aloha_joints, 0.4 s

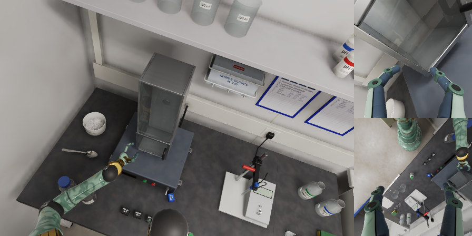R joints 157 -5 -114 47 156 -115 -37, 301 46 604, 0 0 -100, 0 100 0, 83, tips 0 -50 96, 0 49 97. L joints -5 36 19 106 -3 -40 80, 417 461 202, 83 50 -25, 16 -64 -75, 44, tips 0 31 97, 0 -24 97. Torso joints 446. Camera 219 18 1208, 38 43 -82, 87 -45 17
[-0.087, 0.627, 0.330, 1.856, -0.052, -0.701, 1.391, 0.53, 0.000, 0.031, 0.097, 0.000, -0.024, 0.097, 2.738, -0.079, -1.996, 0.824, 2.722, -2.013, -0.647, 1.00, 0.000, -0.050, 0.096, 0.000, 0.049, 0.097, 0.446]

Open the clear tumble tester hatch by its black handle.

[0.100, 0.360, 0.276, 1.923, -0.262, -0.871, 1.533, 0.35, 0.000, 0.021, 0.097, 0.000, -0.019, 0.097, 2.739, -0.077, -1.995, 0.833, 2.723, -2.007, -0.644, 1.00, 0.000, -0.049, 0.096, 0.000, 0.049, 0.097, 0.447]
